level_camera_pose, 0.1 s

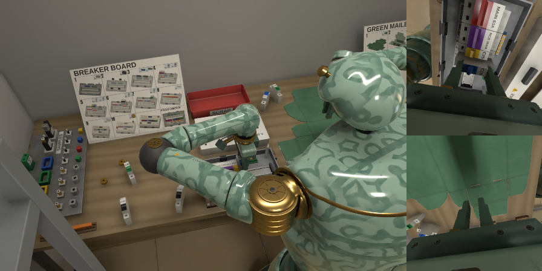R 412 808 822, 0 100 0, 18 0 -98, 18. L 96 867 659, 0 100 1, -19 0 98, 44. Base. Camera 1761, -3 74 67, 100 5 0
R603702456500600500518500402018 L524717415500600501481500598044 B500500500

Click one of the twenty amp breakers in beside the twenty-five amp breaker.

L523719414500600500481500598033
